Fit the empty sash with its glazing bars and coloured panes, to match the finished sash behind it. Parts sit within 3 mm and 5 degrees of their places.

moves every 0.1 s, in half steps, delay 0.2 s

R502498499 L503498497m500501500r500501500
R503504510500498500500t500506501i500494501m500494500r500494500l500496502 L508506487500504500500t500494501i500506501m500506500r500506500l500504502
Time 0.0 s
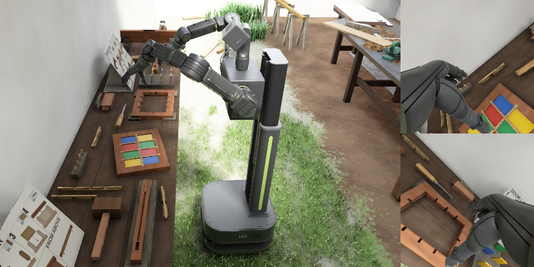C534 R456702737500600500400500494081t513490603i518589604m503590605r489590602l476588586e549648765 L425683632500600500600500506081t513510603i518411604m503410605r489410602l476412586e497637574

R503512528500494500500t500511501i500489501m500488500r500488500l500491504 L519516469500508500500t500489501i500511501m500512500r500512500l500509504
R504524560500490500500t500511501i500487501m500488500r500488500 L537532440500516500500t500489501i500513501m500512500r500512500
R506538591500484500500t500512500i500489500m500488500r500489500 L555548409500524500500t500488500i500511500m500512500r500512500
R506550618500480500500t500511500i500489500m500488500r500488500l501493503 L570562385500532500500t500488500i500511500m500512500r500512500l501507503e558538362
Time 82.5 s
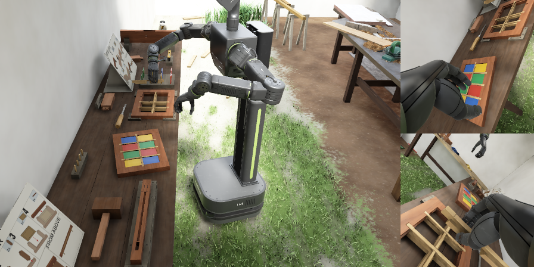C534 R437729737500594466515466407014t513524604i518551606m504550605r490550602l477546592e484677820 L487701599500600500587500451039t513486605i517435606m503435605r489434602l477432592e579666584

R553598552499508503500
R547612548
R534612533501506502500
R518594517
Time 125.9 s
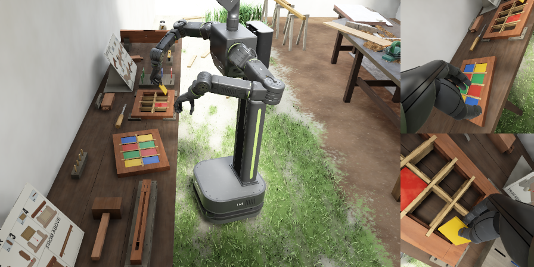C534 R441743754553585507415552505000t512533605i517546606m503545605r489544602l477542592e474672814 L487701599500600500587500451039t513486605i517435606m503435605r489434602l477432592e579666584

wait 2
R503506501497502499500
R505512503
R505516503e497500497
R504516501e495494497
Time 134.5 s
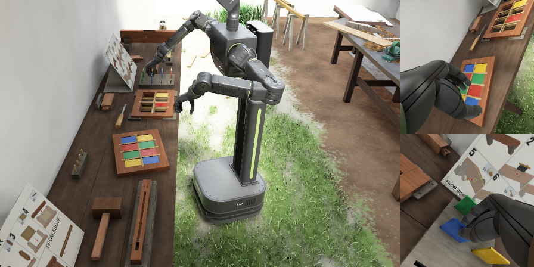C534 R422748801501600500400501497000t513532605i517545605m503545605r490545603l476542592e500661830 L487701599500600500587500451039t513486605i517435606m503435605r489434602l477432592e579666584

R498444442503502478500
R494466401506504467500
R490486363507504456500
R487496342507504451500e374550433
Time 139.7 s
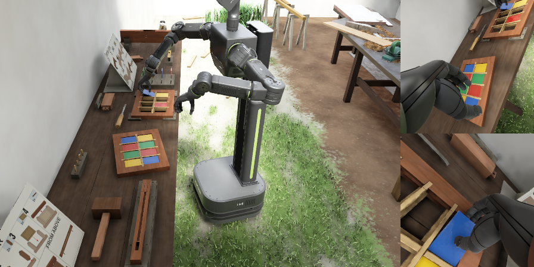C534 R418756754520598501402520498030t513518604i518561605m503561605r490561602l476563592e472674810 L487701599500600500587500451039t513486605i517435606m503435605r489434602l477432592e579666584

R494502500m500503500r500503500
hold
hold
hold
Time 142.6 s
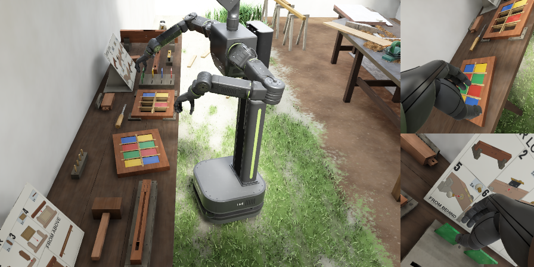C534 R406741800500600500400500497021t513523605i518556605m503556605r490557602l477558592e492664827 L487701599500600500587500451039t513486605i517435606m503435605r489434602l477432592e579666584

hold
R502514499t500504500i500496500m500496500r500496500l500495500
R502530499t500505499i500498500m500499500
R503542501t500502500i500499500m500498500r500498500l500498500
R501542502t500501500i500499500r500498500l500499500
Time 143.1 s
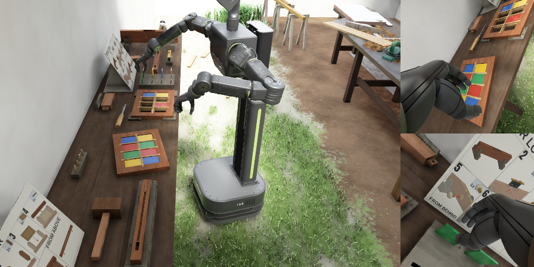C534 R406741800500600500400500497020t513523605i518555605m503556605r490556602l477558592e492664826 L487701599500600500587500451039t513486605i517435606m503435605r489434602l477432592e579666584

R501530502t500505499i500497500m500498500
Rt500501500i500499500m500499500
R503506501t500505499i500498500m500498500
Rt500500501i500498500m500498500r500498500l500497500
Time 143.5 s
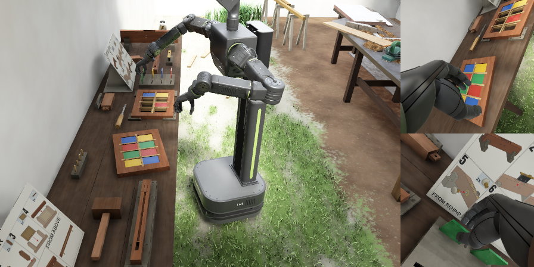C534 R406747800500600500400500497014t513527604i518553605m503554605r490553602l477554592e489666825 L487701599500600500587500451039t513486605i517435606m503435605r489434602l477432592e579666584

Rt500503500i500496500m500495500r500495500l500495500
Rt500502501i500495500m500495500r500495500l500495500
Rt500504500i500495500m500495500r500495500l500494500
Rt500504500i500495500m500495500r500495500l500494500
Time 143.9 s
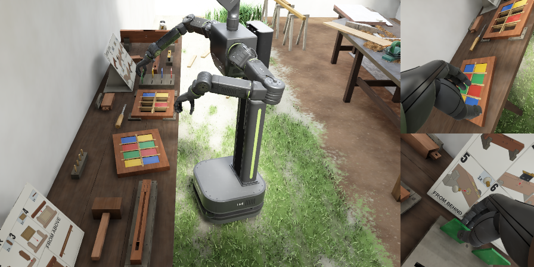C534 R406748800500600500400500497009t513529604i518550605m503551605r490550602l477552592e489666825 L487701599500600500587500451039t513486605i517435606m503435605r489434602l477432592e579666584

Rt500505500i500495500m500495500r500495500
Rt500502499i500499499m500500499r500495500l500496500
Rt500507497i500497498m500500499r500498499
Rt501511496i500497498m500499499r500497499
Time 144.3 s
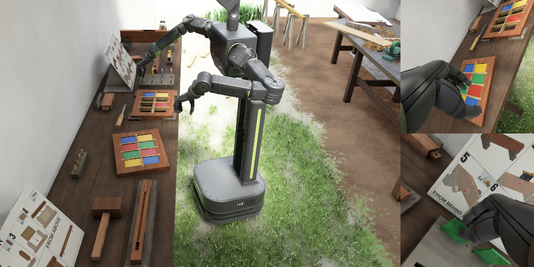C534 R406748800500600500400500497002t513531605i518546606m503545606r489545603l477545592e489666825 L487701599500600500587500451039t513486605i517435606m503435605r489434602l477432592e579666584

Rt501511496
Rm500498499
Ri499496499
Rr501496498
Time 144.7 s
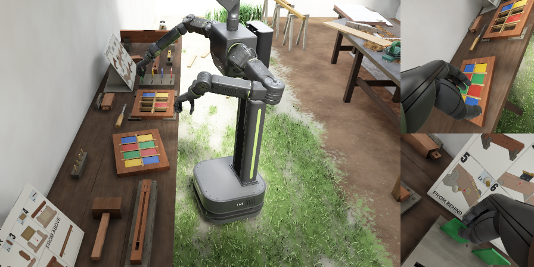C534 R406748800500600500400500497000t513533604i518545605m503546605r489544603l477543592e489666825 L487701599500600500587500451039t513486605i517435606m503435605r489434602l477432592e579666584

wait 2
R502478499
R501456497
R503436489501502497500
R506430473501502491500
R513444431503502484500
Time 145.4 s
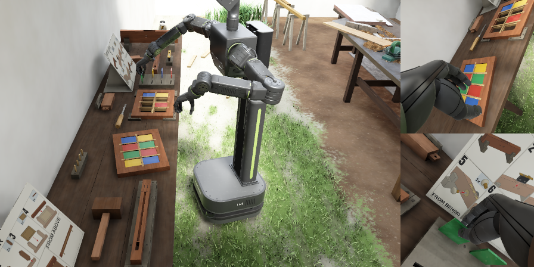C534 R406745800500600500400500497000t513532604i517545605m503545605r489544603l477543592e490666825 L487701599500600500587500451039t513486605i517435606m503435605r489434602l477432592e579666584

R520468386503502476500e457498478
R525488349503502472500t500509497i500494497r500499500
R527496334505504469500
R530498326506504467500
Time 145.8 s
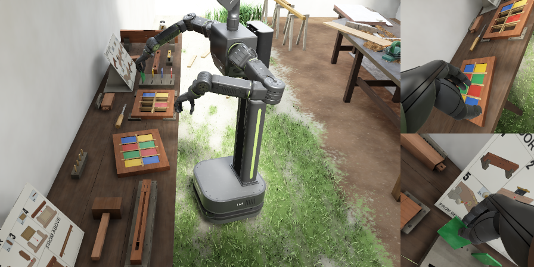C534 R408737789509600501400509499000t513533604i517546606m503545605r489542602l477543592e489664825 L487701599500600500587500451039t513486605i517435606m503435605r489434602l477432592e579666584

R532498326506502467500
R532498324506502467500
R532498324506502467500e398512384
R532500324504502467500e400490370
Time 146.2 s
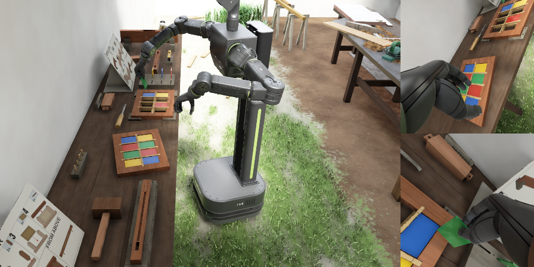C534 R413737762526596504404526501000t513533604i517546605m503545605r489543603l477543592e475666816 L487701599500600500587500451039t513486605i517435606m503435605r489434602l477432592e579666584

R532500326504502467500e402466353
R529504342505504469500e416454349
R526508364504504473500e433454356
R517524408505502482500e458470389 Le497494499
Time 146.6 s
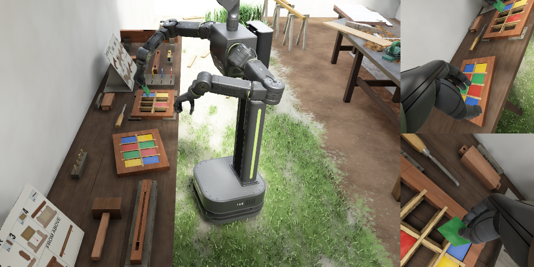C534 R418737735543590506410543503000t513533604i517546605m503545605r489542603l477543592e460666797 L487701599500600500587500451039t513486605i517435606m503435605r489434602l477432592e579666584

R509536451t499508497i500495498r501498499e477494428
R503532484501500496500e491502465
hold
hold
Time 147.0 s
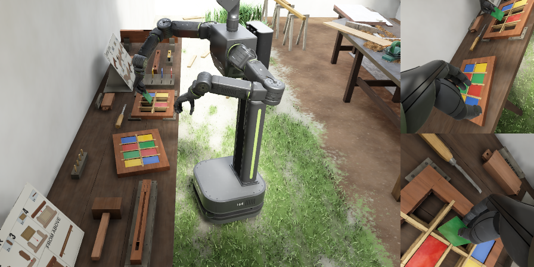C534 R421741720553585508415552505000t513533604i518546605m503545605r489542602l477543592e451661778 L487701598500600501587500451039t513486605i517435606m503435605r489434602l477432592e579666584

hold
R503500501
hold
hold
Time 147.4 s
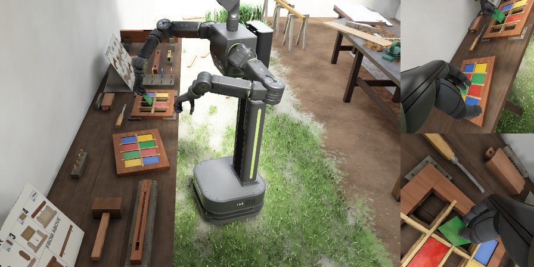C534 R421743720553585507415553505000t513533604i518546605m503545605r490542602l477543592e451661776 L487701599500600500587500451039t513486605i517435606m503435605r489434602l477432592e579666584

hold
R501498504
hold
R501498504
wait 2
R503502503496494499500
R504506505492490496500
R504508505
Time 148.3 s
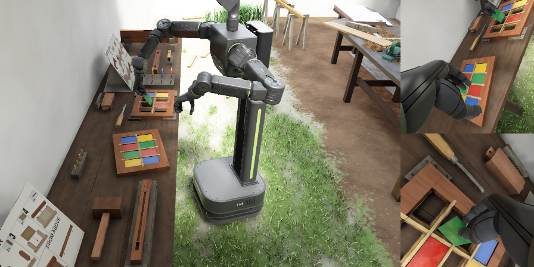C534 R421743720553585507415553505000t513533604i518546605m503545605r490542602l477543592e451661777 L487701598500600500587500451039t513486605i517435606m503435605r489434602l477432592e579666584

R504510505495494497500
R503512503
R504512501
R504510499
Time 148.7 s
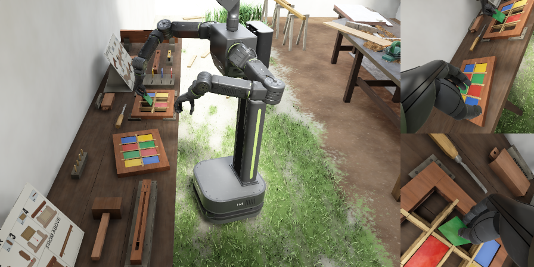C534 R421744720554584507416554500000t513533604i518546605m503545605r490542602l477543592e451662778 L487701599500600500587500451039t513486605i517435606m503435605r489434602l477432592e579666584

R505506496498498501500
R504504499492492501500
R506504504483486499500
R506504511477482499500
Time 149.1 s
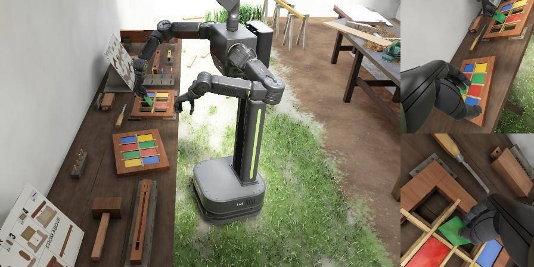C534 R421746720554584507416554499000t513533604i518546605m503545605r490542602l477543592e451663778 L487701598500600500587500451039t513486605i517435606m503435605r489434602l477432592e579666584

R506504513475482500500
R507502510481486500500
R511502507
R510504505
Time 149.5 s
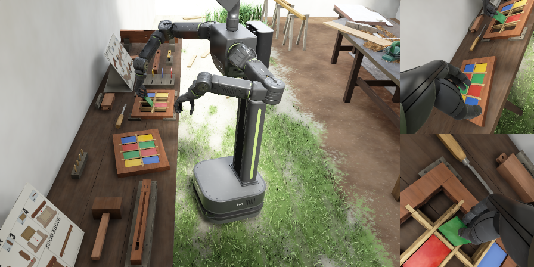C534 R422747721554584502417553485000t513533604i518546605m503545605r490542602l477543592e453665782 L487701599500600500587500451039t513486605i517435606m503435605r489434602l477432592e579666584

R507504502t499506498i500496499
Rt500502500i500499500m500499500r500499500
Rt500499500i500501500m500501500r500501500l500501500
Rt500499500m500502500r500502500l500502500
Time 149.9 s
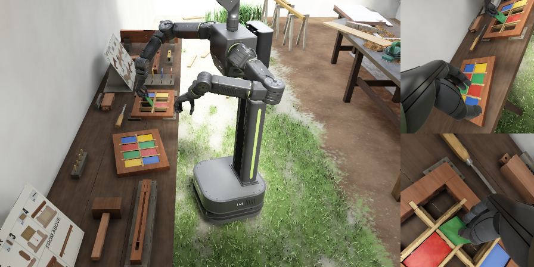C534 R423748721554584501417553481000t513533604i518546605m503545604r490542602l477543592e454666785 L487701598500600500587500451039t513486605i517435606m503435605r489434602l477432592e579666584

Rt500498500i500502500m500503500r500503500l500503500
Rt500498500i500503500m500503500r500503500l500503500
R501500502t500497500i500504500m500503500r500503500l500503500
Ri500503500
Rr500502500
Rm500501500r500501500l500501500
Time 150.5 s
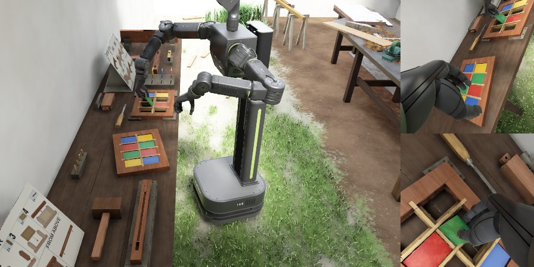C534 R423748721554584501417553482007t513530605i518550605m503548605r490546602l477546592e454666785 L487701598500600500587500451039t513486605i517435606m503435605r489434602l477432592e579666584

R501500502503502501500t500498500i500501500m500503500r500502500l500503500
R494506502509516510500t500497500i500502500m500504501r500507500l499508500
R490512501517528520500l500506500
R487520500514528531500t500495500i500504500m500505501r500508500l500509500
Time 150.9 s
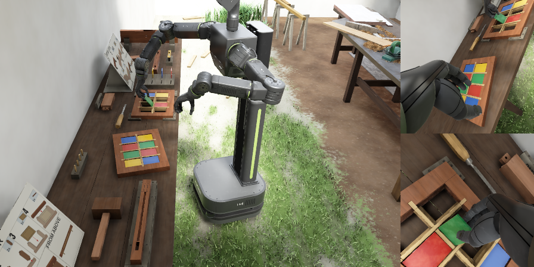C534 R423748721554584501417553482011t513528605i518552605m503550604r490548602l477548592e454666785 L487701598500600500587500451039t513486605i517435606m503435605r489434602l477432592e579666584

R490526501508520537500t500498500i500502500m500502500r500503500l501504500e497500490
R494528502503508543500t500495500i500506500m500505500r500505500l500507500e499502496
R498530501500502544500t500498500i500502500m500502500r500502500l500502500
R500528500498500540500t500494500i500506500m500506500r500506500l500506500
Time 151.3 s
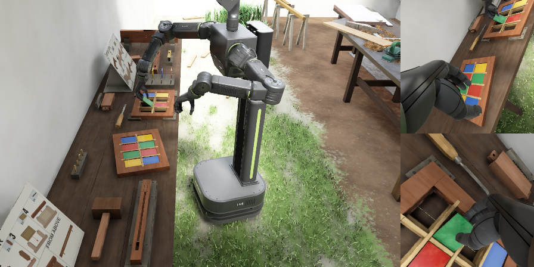C534 R421751721543590501410543497019t513524605i518555605m503555606r490556602l477557592e453666783 L487701598500600500587500451039t513486605i517435606m503435605r489434602l477432592e579666584

R500524500497500537500t500498500i500501500m500502500r500502500l500502500
R498518501497500530500t500493500i500505500m500506500r500506500l500506500
R496512501498500526500t500498500i500501500m500501500r500501500l500501500
R494506502t500494500i500505500m500506500r500505500l500506500
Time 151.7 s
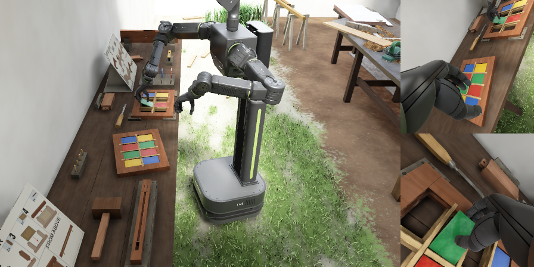C534 R420756721522598501402522498028t513519605i518560605m503560605r490561602l477562592e453667783 L487701598500600500587500451039t513486605i517435606m503435605r489434602l477432592e579666584

R492502502
R494500502
hold
hold
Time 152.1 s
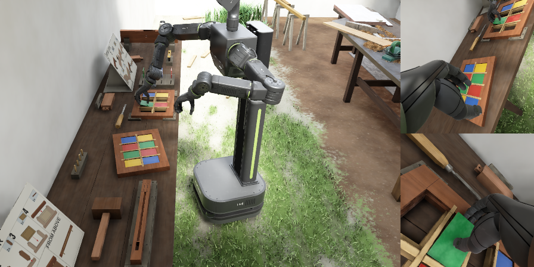C534 R418757721511599500401511498038t513514605i518565605m503565606r490565602l477567592e454670784 L487701598500600500587500451039t513486605i517435606m503435605r489434602l477432592e579666584

hold
R503476501t500504500i500497500m500497500r500497500l500499500
R503448503t500506500i500495500m500495500r500495500l500494500
R504410511501500502500m500494500r500495500l500490500e505446528
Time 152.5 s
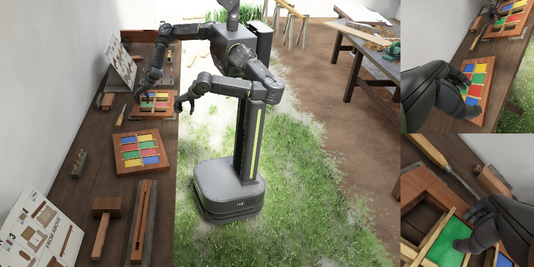C534 R418757721511599500401511498040t513513605i518566605m503566605r490566602l477569592e454670783 L487701598500600500587500451039t513486605i517435606m503435605r489434602l477432592e579666584

R511388528t500505500i500495500m500494500r500494500
R526404567501500504500t500504500i500495500m500494500r500495500l500497499
R541436609t500501500i500499500m500499500l500498499
R552468641499500504500t500506499i499496499m500498499l500499500e585482634
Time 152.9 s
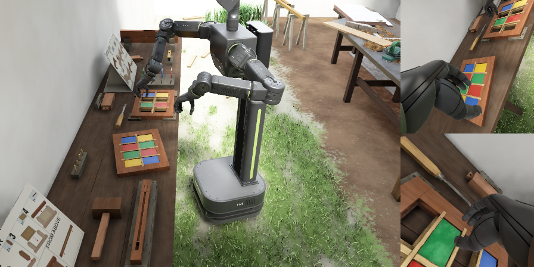C534 R418747722510600500401510498029t513519605i518560605m503560606r490561602l477560592e455664787 L487701598500600500587500451039t513486605i517435606m503435605r489434602l477432592e579666584

R556488656t499500500i500499500m500499500e608500642
R558496660499500504500t500504499i500497499m500497499e628512637
R560500659t500499500i500500501m500499500
R560500659501500504500t500503500i500499500
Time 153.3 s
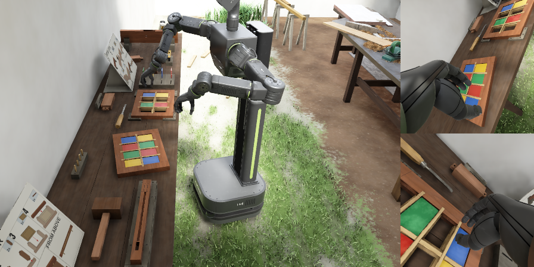C534 R425738744507600500400507498022t513523604i518556605m503557605r490557602l477558592e466659806 L487701599500600501587500451039t513486605i517435606m503435605r489434602l477432592e579666584

R560500659501500504500t500507499i500497500m500499500
R560500659501500504500t500499501i500500499m500500501
R560500659501500504500i500501500
R560500659m500501500e678504544
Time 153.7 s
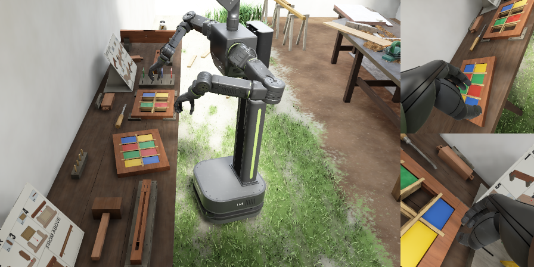C534 R434739768505600500400505497016t513527604i518554605m503556605r490557602l477558592e490662826 L487701599500600500587500451039t513486605i517435606m503435605r489434602l477432592e579666584

R560500659501500504500t500498500e670498527
R560500659e655488513
R559500658499500504500
R556498654
